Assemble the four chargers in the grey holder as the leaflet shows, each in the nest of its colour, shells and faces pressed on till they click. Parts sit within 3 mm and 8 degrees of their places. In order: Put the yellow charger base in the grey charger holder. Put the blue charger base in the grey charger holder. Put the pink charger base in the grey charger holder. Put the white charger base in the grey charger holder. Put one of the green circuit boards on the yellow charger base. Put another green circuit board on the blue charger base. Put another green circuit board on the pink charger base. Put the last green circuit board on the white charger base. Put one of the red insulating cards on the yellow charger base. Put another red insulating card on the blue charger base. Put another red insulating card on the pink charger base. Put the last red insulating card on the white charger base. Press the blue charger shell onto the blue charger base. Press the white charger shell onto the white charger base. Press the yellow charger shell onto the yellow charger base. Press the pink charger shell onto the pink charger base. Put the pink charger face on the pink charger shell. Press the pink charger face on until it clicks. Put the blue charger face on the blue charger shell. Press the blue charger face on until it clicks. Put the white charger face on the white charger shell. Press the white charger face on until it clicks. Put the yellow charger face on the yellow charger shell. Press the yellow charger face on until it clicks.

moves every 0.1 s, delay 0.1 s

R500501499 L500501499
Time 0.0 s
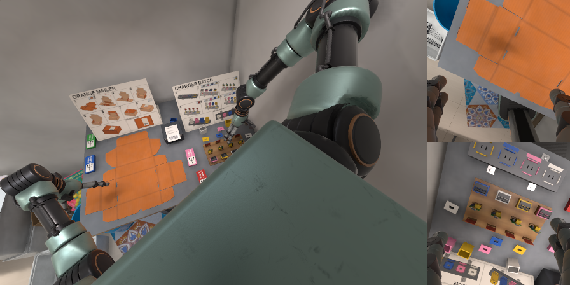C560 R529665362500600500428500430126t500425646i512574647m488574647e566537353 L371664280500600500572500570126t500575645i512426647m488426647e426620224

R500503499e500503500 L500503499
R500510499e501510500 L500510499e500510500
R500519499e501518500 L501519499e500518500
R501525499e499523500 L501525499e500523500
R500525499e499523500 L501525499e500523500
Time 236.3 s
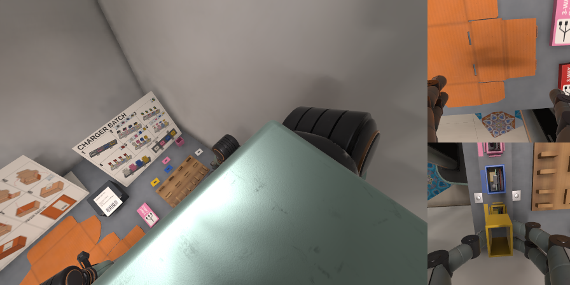C560 R509674311500600500421500561023t500480644i512521646m488521646e566622255 L417669221500600500572500570126t500575645i512426647m488426647e461620155

hold
hold
hold
Rt500527487i500475490m500475490
hold
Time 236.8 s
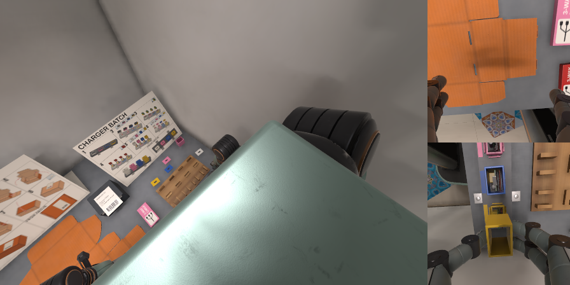C560 R509674311500600500421500561023t500480644i512521646m488521646e566622256 L417669221500600500572500570126t500575645i512426647m488426647e462620155

hold
hold
R501502496501500502500
R502504495502500503500
R502508495
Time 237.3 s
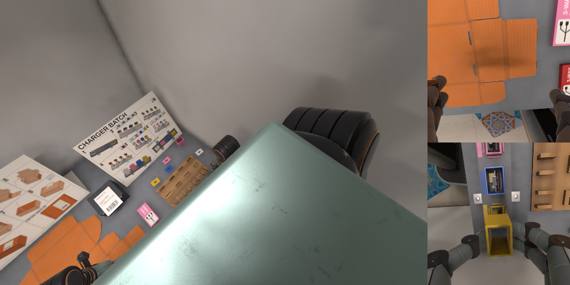C560 R510674311499600501421498561023t500480644i512521646m488521646e567622255 L417669221500600500572500570126t500575645i512426647m488426647e462620155

R500512497501500501500
R499516498
R500518499
R500518499
R500517499
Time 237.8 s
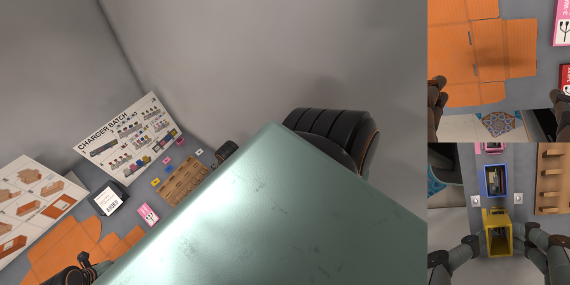C560 R510681310497600502421497561023t500480644i512521646m488521646e569621253 L417669221500600500572500570126t500575645i512426647m488426647e462620156

R500515498
R500512498t500526488i500476490m500476490
R500509499
R500508499
R500507499
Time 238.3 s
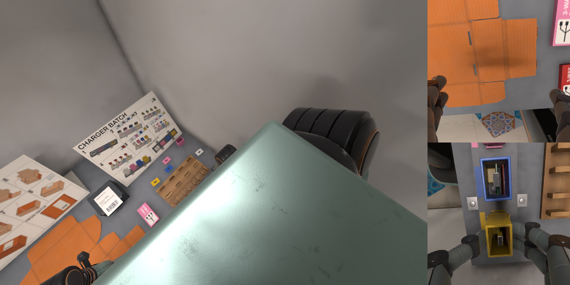C560 R510688310497600502421497561023t500480644i512521646m488521646e568621253 L417669221500600500572500570126t500575645i512426647m488426647e462620156

R500508498
R500507499
R500509499
hold
Rt500529485i500477491m500477491
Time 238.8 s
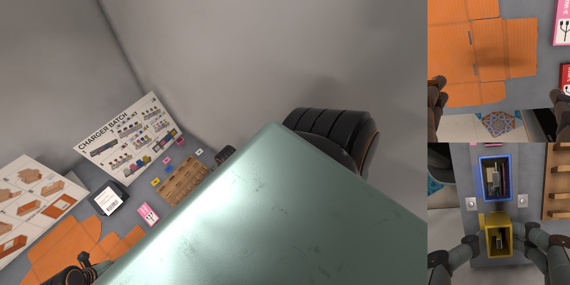C560 R510689311497600502421496561023t500480644i512520645m488520645e567621254 L417669221500600500572500570126t500575645i512426647m488426647e462620156

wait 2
R501504498t500515494i500488496m500488496
R501501498t500500501i500499500m500499500
R500501499t500498500i500501500m500501500
Rt500497500i500502500m500502500
R500501498t500497500i500503500m500503500
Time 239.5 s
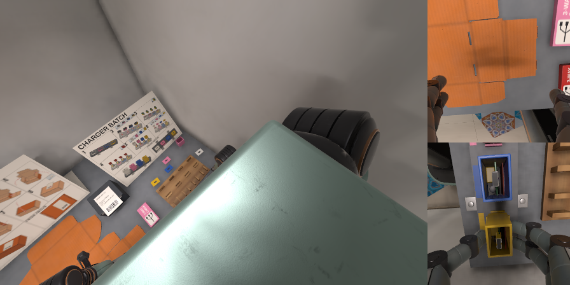C560 R510689310497600502421497561028t500477644i512522646m488522646e568621253 L417669221500600500572500570126t500575645i512426647m488426647e462620156

R500498498t500494500i500507500m500507500
R500487498t500493501
R499477499t500494501i500505501m500505501
R495474503
R489479509
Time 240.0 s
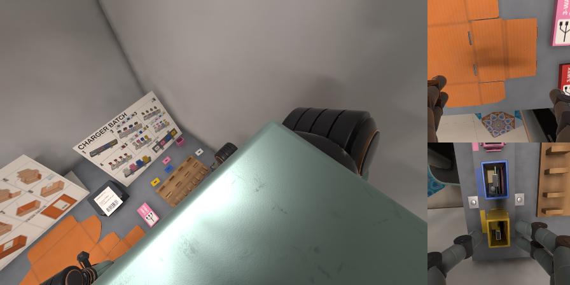C560 R509681311497600502421496561043t500470645i512530646m488530647e568621253 L417669221500600500572500570126t500575645i512426647m488426647e462620156

R477487521
R467495530500501499500t500499500
R461500535
R459500537500501500500
R460500537500501500500
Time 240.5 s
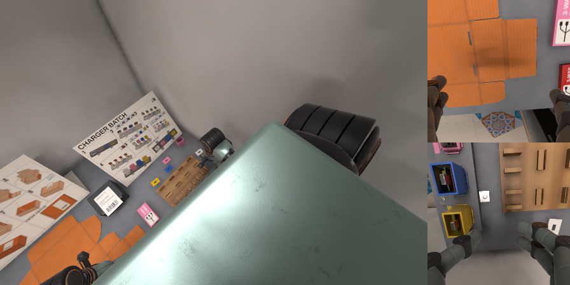C560 R495678324498600502422497562044t500469645i512530647m488530647e554628264 L417669221500600500572500570126t500575645i512426647m488426647e462620155

R461500536500501499500
R460500536500501499500
R460500535500501500500
R459499536500501500500
R461499536500501500500
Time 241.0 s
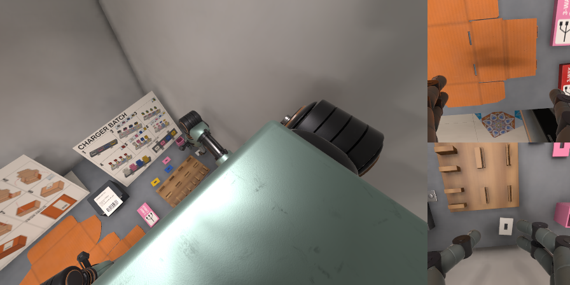C560 R475678343499600501423499564044t500468645i512530647m488530647e532630283 L417669221500600500572500570126t500575645i512426647m488426647e462620155

R461499537500501500500
R461501536500501500500
R462504534500501500500
R466510530501501500500
R477517520
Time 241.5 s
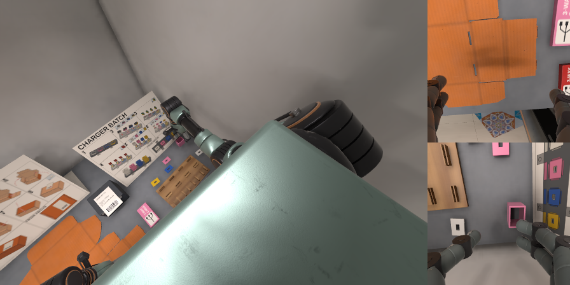C560 R454679362500600500424500565044t500468645i512530647m488530647e512621303 L417669221500600500572500570126t500575645i512426647m488426647e462620155

R490522508
R499516501
R501506499
hold
R500501498500500500500
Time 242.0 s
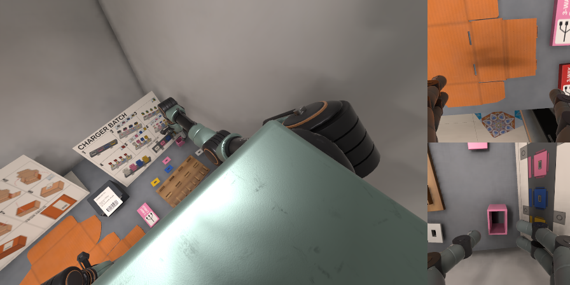C560 R450686366500600501424500565044t500468645i512530647m488530647e505615309 L417669221500600500572500570126t500575645i512426647m488426647e462620155

hold
hold
R499509496500502500500
R498519493500504500500
R498523494
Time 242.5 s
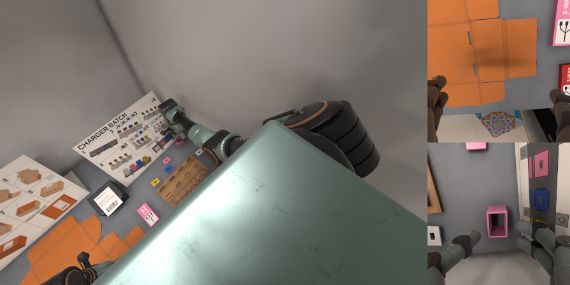C560 R449690365500600500426500567044t500468645i512530647m488530647e504615309 L417669221500600500572500570126t500575645i512426647m488426647e462620155

R499521496
R500513498
hold
hold
hold
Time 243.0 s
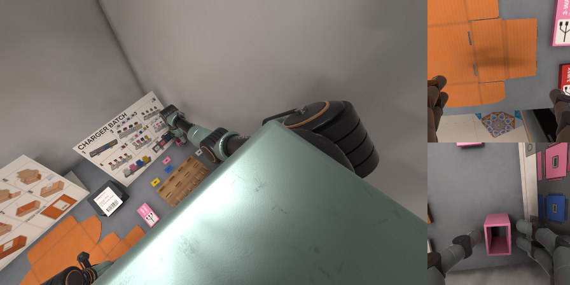C560 R449695365500600500427500568044t500468645i512530647m488530647e503613310 L417669221500600500572500570126t500575645i512426647m488426647e462620155

hold
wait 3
Rt500508500i500491500m500491500
Rt500511500i500488500m500488500
Rt500508500i500493500m500493500
Rt500508498i500493498m500493498
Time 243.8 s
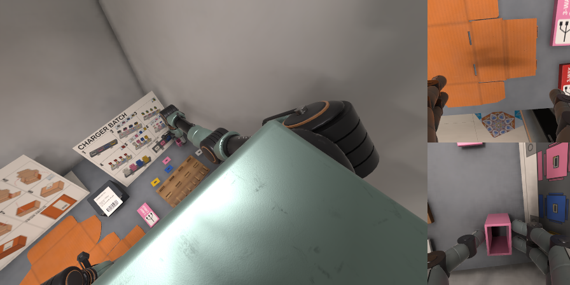C560 R449695365500600500427500568029t500476645i512522647m488522647e503613310 L417669221500600500572500570126t500575645i512426647m488426647e462620155

Rt500518493i500486495m500486495
Rt500527487i500478491m500478491
Rt500527487
Rt500527487i500478491m500477491
R500493498i500477491
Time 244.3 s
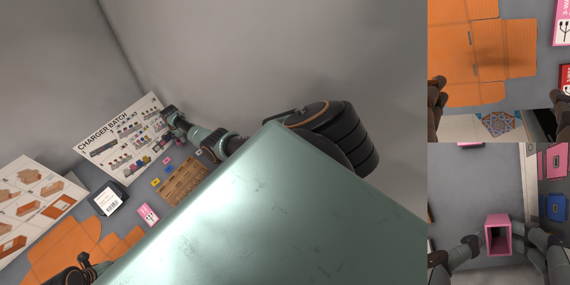C560 R449695365500600500427500568024t500479644i512520646m488520646e503613310 L417669221500600500572500570126t500575645i512426647m488426647e462620155

R500481498
R501467498
R501455497
R507452491
R516457483500501500500
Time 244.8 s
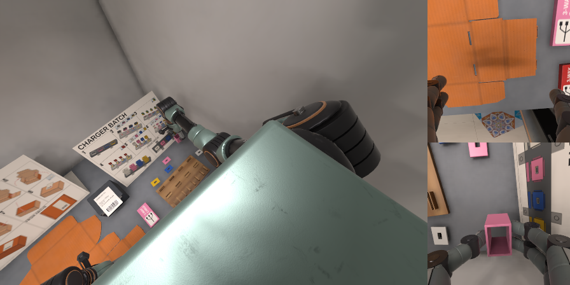C560 R449680364500600501427499568023t500479644i512520646m488520646e506616308 L417669221500600500572500570126t500575645i512426647m488426647e462620155

R527472473500503500500
R535485465500504500500
R540496460499504499500
R540501460499504499500
R539502461499504499500
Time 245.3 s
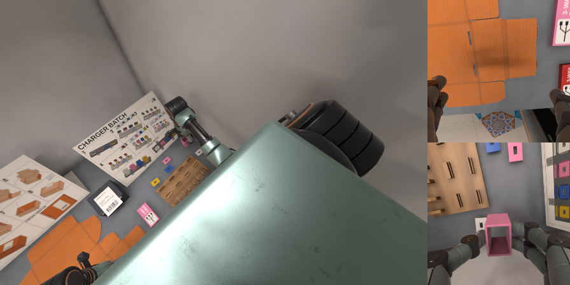C560 R465670350499600501430499572023t500479644i512520646m488520646e518626294 L417669221500600500572500570126t500575645i512426647m488426647e462620155

R539502461500504499500
R540501461500504500500
R539501461500505500500
R539501461499505499500
R539502460499504499500
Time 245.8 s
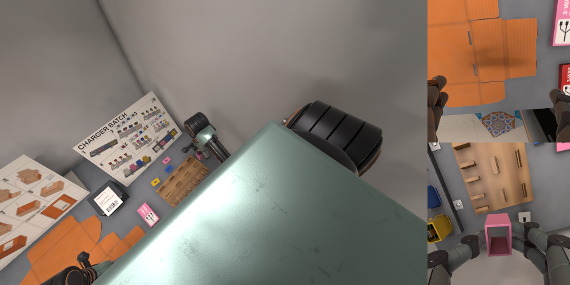C560 R486670331499600501436499577023t500479644i512520646m488520646e537630275 L417669221500600500572500570126t500575645i512426647m488426647e462620155

R539502461500504500500
R539501462500504500500
R534504467500503500500
R523510476500502499500
R513512486
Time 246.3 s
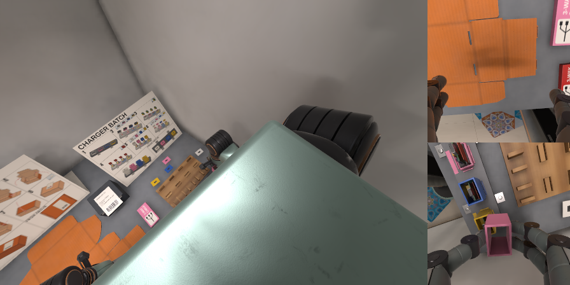C560 R504671313499600501441499581023t500479644i512520646m488520646e558625257 L417669221500600500572500570126t500575645i512426647m488426647e462620156

hold
hold
hold
R500501498
B498502505
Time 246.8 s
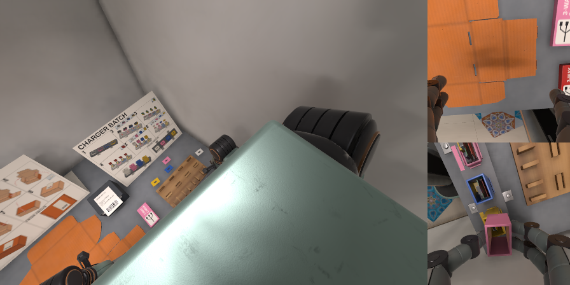C560 R507673311500600500442500581023t500479644i512520646m488520646e561623253 L417669221500600500572500570126t500575645i512426647m488426647e462620155

B491507518
B481513536
B472519552
B467522563
B466523565
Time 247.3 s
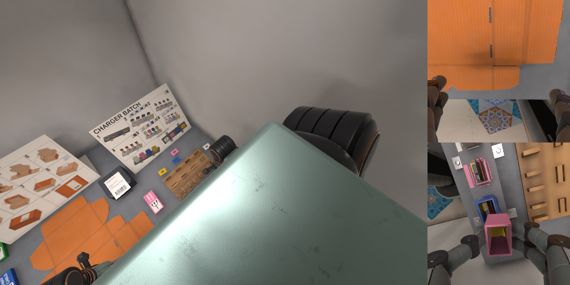C561 R507674309500600500442500581023t500479644i512520646m488520646e562623251 L417669220500600499572500570126t500575645i512426647m488426647e460619156

B470521558
B476517547
B486509528
hold
hold
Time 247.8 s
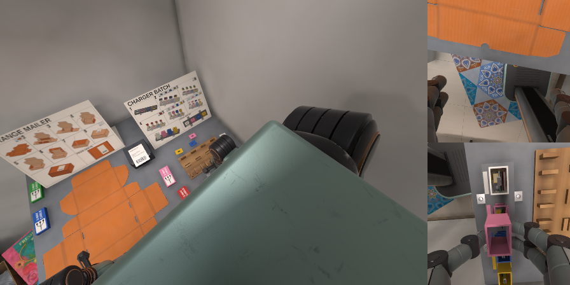C560 R507673312500600501442500581023t500479644i512520646m488520646e561623255 L417669222500600500572500570126t500575645i512426647m488426647e462620158

hold
hold
hold
hold
hold
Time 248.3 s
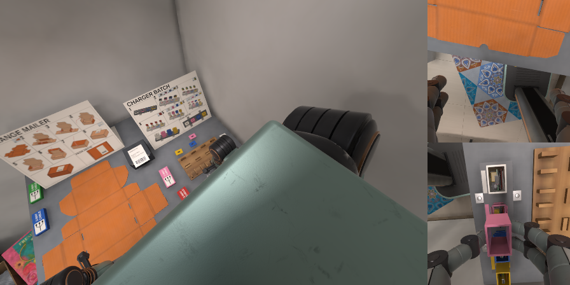C560 R507674311500600500442500581023t500479644i512520646m488520646e561623253 L417669221500600500572500570126t500575645i512426647m488426647e462620155

hold
hold
hold
R499508498501500501500
R498516498502499502500
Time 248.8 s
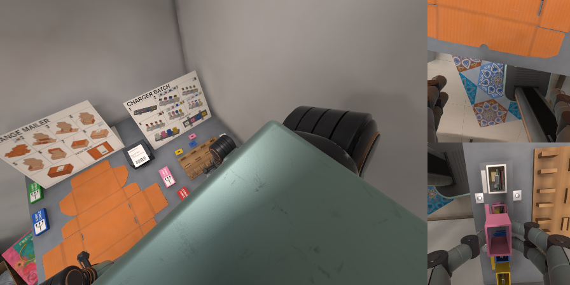C560 R507674311500600501442500581023t500479644i512520646m488520646e561623253 L417669221500600500572500570126t500575645i512426647m488426647e462620155

R499520498
R500519499
R500518499
R500517499
R500514498
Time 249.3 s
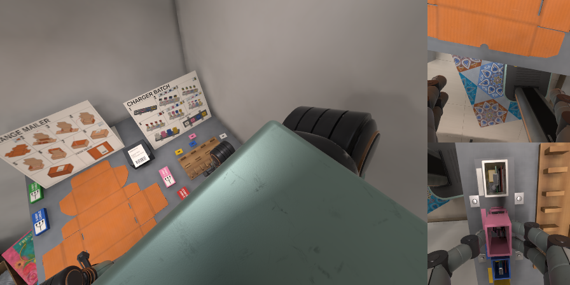C560 R506683311499600502441498581023t500479644i512520646m488520646e562623252 L417669221500600500572500570126t500575645i512426647m488426647e462620155

R500512498
R500509498
R500508499
R500507499
R500509499
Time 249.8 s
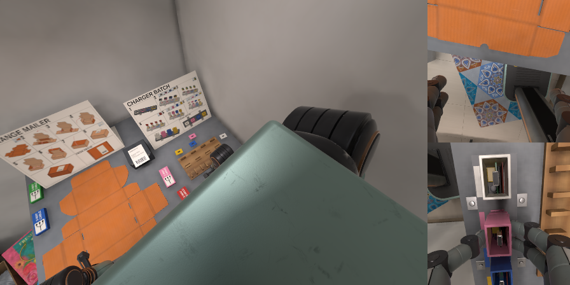C560 R506688311498600502441497581023t500479644i512520646m488520646e562623252 L417669221500600500572500570126t500575645i512426647m488426647e462620156

R500511499500500500500
R500512499t500528486
R500512500t500530486i500478492m500478492
Rt500531485
hold
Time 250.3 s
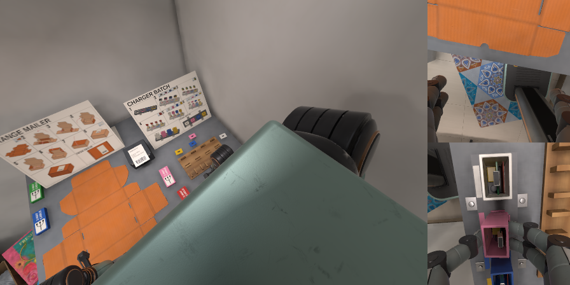C560 R506689312498600503441496581023t500477644i512517644m488517644e562623253 L417670222500600500572500570126t500575645i512426647m488426647e462620157

hold
R499512499
R499513499
hold
hold
R501510499
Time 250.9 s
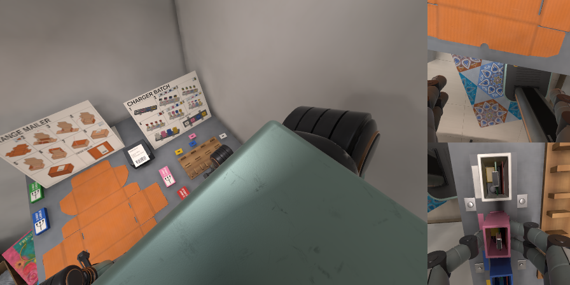C560 R506689312498600503441496581023t500478643i512519645m488519645e562623253 L417669222500600500572500570126t500575645i512426647m488426647e462620157

hold
hold
R501506498t500523491i500482494m500482494
R501502498t500508498i500494499m500494499
Rt500499500i500501500m500501500
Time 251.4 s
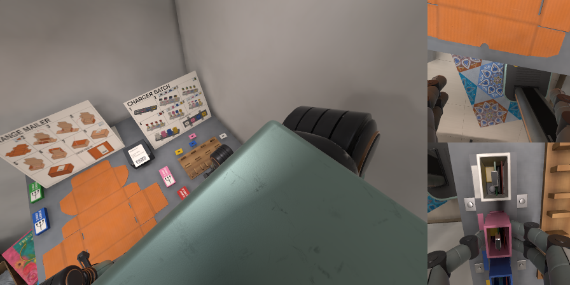C560 R506689312498600503441497581023t500479643i512519646m488519646e562623253 L417669222500600500572500570126t500575645i512426647m488426647e462620157

Rt500498500i500502500m500502500
R501502498t500497500i500503500m500503500
R500499498t500497500i500503500m500503500
R500488498t500488501i500513500m500513500
R499477500t500490501i500512500m500512500
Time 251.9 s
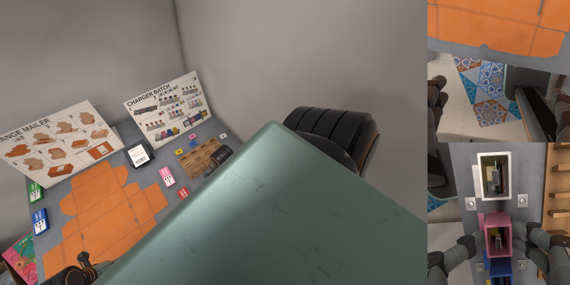C560 R506689311498600502441497581031t500475644i512523646m488523646e562623252 L417669221500600500572500570126t500575645i512426647m488426647e462620156

R496473505500497500500t500492501
R491478513500493500500t500497501i500504500
R483487527500483500500
R475495540500474499500
R471500547500468499500
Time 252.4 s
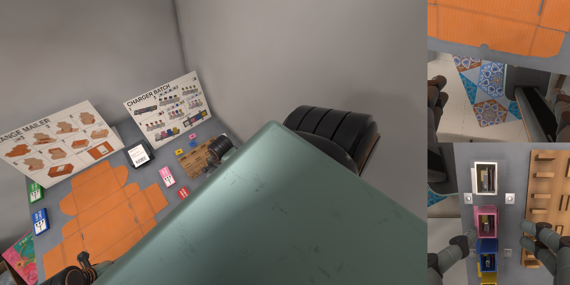C560 R501678319498600502428497570053t500464645i512535646m488535646e557627265 L417669221500600500572500570126t500575645i512426647m488426647e462620156

R471500548500467499500
R471500548500467499500
R471499546501467500500
R472500545501467500500
R472500546500467500500
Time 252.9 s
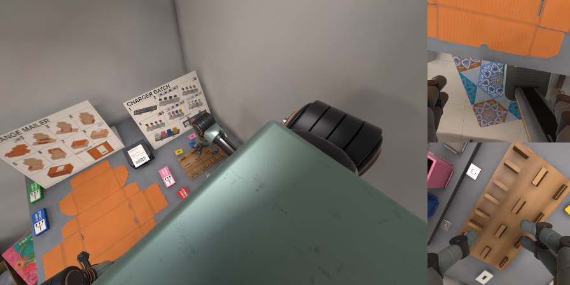C560 R488678341499600501403499524053t500464645i512535646m488535646e545630285 L417669221500600500572500570126t500575645i512426647m488426647e462620155

R471500548500467499500
R471500548501467500500
R471500547501467500500
R473504544501469500500t500499500
R478518535501477500500
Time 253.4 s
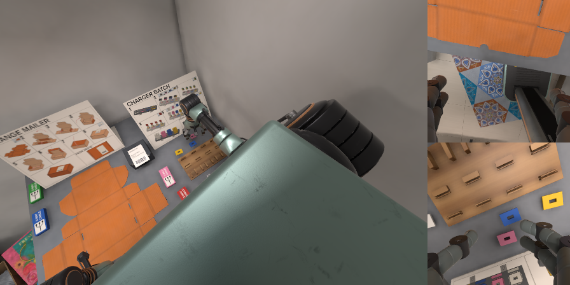C560 R473678366500600500406500467053t500464645i512535646m488535646e527623306 L417669221500600500572500570126t500575645i512426647m488426647e462620155

R486534522501486500500
R495538508501494500500
R499533501
R501519498
hold
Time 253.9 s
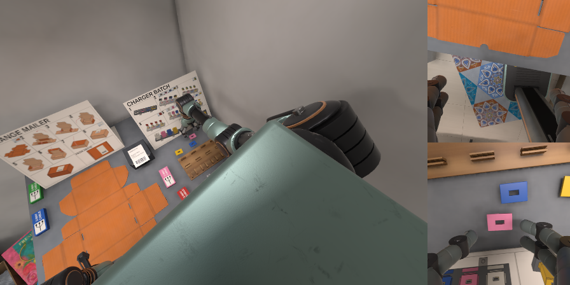C560 R466692377500600500417500445054t500464645i512535646m488535646e515615316 L417669221500600500572500570126t500575645i512426647m488426647e462620154

R500501498
hold
R500502497
R500507497
R500514496
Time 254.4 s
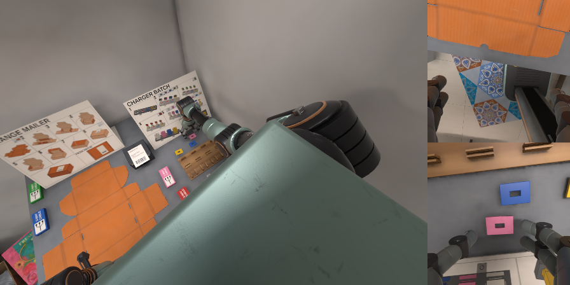C560 R466694377500600500416500445054t500464645i512535646m488535646e515615316 L417669221500600500572500570126t500575645i512426647m488426647e462620155

R499516497
R500514497
R500508498
hold
hold
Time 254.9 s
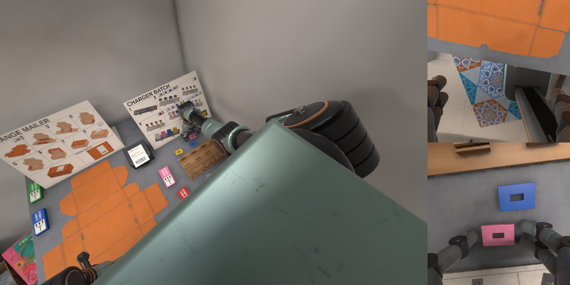C560 R466701377500600500416500445054t500464645i512535646m488535646e513614318 L417669221500600500572500570126t500575645i512426647m488426647e462620155

Ri500501501
R501501498500500500500t500504501i500497501m500496501
Rt500505500i500496500
Ri500495500m500495500
R501501498t500506500i500495500m500495500
Rt500502500i500499500m500498500
